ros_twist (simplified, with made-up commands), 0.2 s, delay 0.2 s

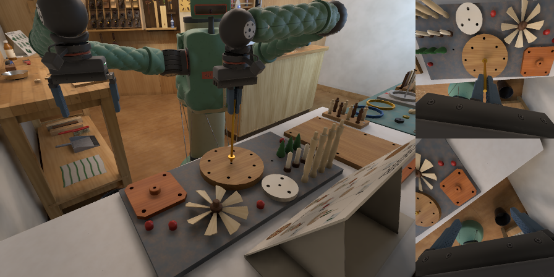R 816 -490 1071, 0 0 -100, 0 -100 0, 110. L 815 -119 1030, 0 0 -100, 10 -100 0, 7. Camera 1395 -320 1287, -85 18 -50, 22 98 -2

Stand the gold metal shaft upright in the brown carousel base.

right_twist: {linear: {x: -0.001, y: -0.001, z: 0.000}, angular: {x: 0.00, y: 0.00, z: 0.00}}
right_gripper: {position: 0.110}
left_twist: {linear: {x: -0.003, y: -0.001, z: -0.017}, angular: {x: 0.00, y: 0.00, z: 0.00}}
left_gripper: {position: 0.000}
